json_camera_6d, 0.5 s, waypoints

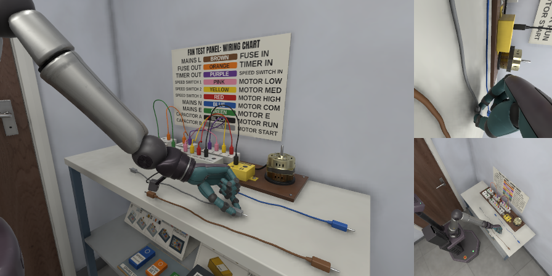R 64 166 494, 63 71 -31, 61 -20 77, 1, tips 15 35 124, 16 58 125, 7 44 72, -10 40 64, -21 39 58. Base. Camera 302, 0 -97 -25
{"arm": {"position": [0.064, 0.166, 0.494], "rotation": [-0.483, 0.671, 0.563, 0.611, -0.203, 0.765], "gripper": 0.001, "thumb": [0.015, 0.035, 0.124], "index": [0.016, 0.058, 0.125], "middle": [0.007, 0.044, 0.072], "ring": [-0.010, 0.040, 0.064], "little": [-0.021, 0.039, 0.058]}, "base": [0.000, 0.000, 0.000]}

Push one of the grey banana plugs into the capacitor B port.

{"arm": {"position": [0.058, 0.139, 0.491], "rotation": [-0.481, 0.671, 0.564, 0.611, -0.204, 0.764], "gripper": 0.000, "thumb": [0.017, 0.047, 0.120], "index": [0.018, 0.046, 0.121], "middle": [0.007, 0.044, 0.067], "ring": [-0.010, 0.040, 0.059], "little": [-0.021, 0.040, 0.053]}, "base": [0.000, 0.000, 0.000]}
